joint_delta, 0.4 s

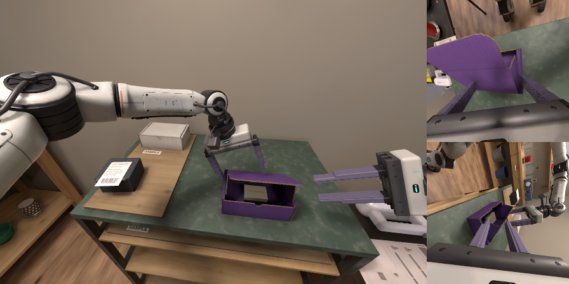R joints 103 76 -113 99 -25 57 21, 457 -218 1050, 14 87 -47, 33 40 85, 44. L joints 104 15 -110 74 -59 61 52, 537 -24 991, 3 -38 -93, -3 93 -38, 126. Torso joints 388. Base. Camera 154 13 1375, 81 12 -57, 15 -99 0

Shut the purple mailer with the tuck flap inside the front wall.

R361393492342811659401500 L478509497504496481485502 T497 B500500500
